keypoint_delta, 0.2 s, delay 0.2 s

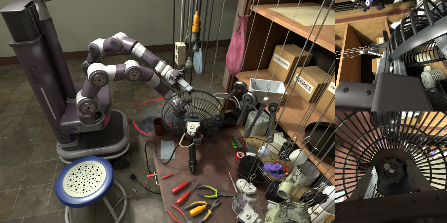R 129 748 823, 53 19 -82, 31 -95 -2, 58. L 111 587 873, 63 15 -76, 15 94 30, 11. Camera 915, 0 64 77, 100 0 0

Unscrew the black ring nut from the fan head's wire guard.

R502498500495508500502501500 L499499500500500500502508502
